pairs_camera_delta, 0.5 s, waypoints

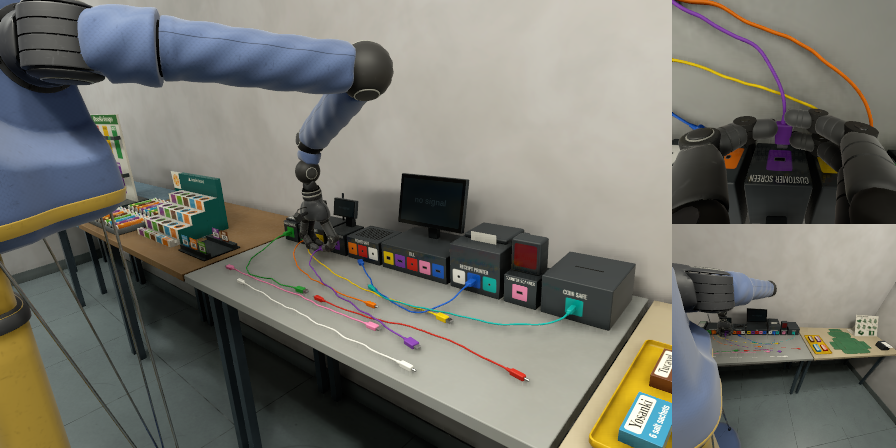R -46 82 1489, 15 92 36, -70 -16 69, 10, tips 0 -19 158, 15 10 159, -15 18 160. Base. Camera 570, -9 -95 -31

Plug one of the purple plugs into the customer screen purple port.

position x=+5 y=+0 z=+4 rotation rx=-0.2 ry=-0.1 rz=+0.6 grip=-10 thumb thumb_x=+0 thumb_y=+20 thumb_z=-11 index index_x=+0 index_y=-16 index_z=-9 middle middle_x=+0 middle_y=-18 middle_z=-9 | base forward=+0 left=+0 turn_left=+0.0
